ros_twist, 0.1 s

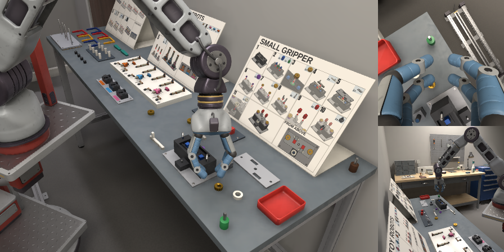R 849 53 115, 19 -37 -91, -89 -46 0, 22, tips 18 -19 147, 18 19 146, -18 19 147, -18 -19 147. Camera 1029 -472 619, -34 75 -56, 91 41 0

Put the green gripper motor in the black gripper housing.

twist: {linear: {x: 0.154, y: -0.179, z: -0.048}, angular: {x: -0.02, y: 0.01, z: -0.71}}
gripper: {position: 0.022}
thumb: {thumb_x: 0.000, thumb_y: 0.000, thumb_z: 0.000}
index: {index_x: 0.000, index_y: 0.000, index_z: 0.000}
middle: {middle_x: 0.000, middle_y: 0.000, middle_z: 0.000}
ring: {ring_x: 0.000, ring_y: 0.000, ring_z: 0.000}
